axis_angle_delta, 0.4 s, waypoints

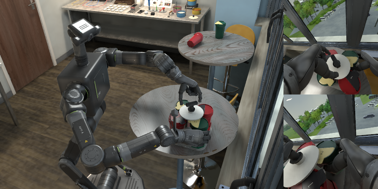R 609 -182 1131, 18 83 -53, 98 -21 1, 64, tips 16 8 124, 21 87 125, 4 87 125, -12 86 122, -28 83 109. L 563 -105 1244, 14 -31 -94, -94 -34 -3, 50, tips 15 -2 124, 15 -90 125, 6 -44 70, -10 -41 61, -22 -40 56. Base. Camera 591 -1115 2014, -21 78 -59, 98 21 -6

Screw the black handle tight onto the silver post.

right position: 0.0 0.0 -0.3; rotation: -0.69 0.27 0.68 1.0; gripper: 5.0; thumb: 0.0 3.0 -0.5; index: -0.1 -1.7 -0.1; middle: 0.0 -0.9 -0.1; ring: 0.1 -0.4 0.0; little: 0.1 0.1 0.0
left position: -0.7 1.1 0.3; rotation: 0.78 0.26 -0.57 16.3; gripper: 5.0; thumb: 0.0 0.0 0.0; index: 0.0 0.0 0.0; middle: 0.0 0.1 0.5; ring: 0.0 0.2 0.3; little: 0.1 0.0 0.3
base: 0.0 0.0 0.0
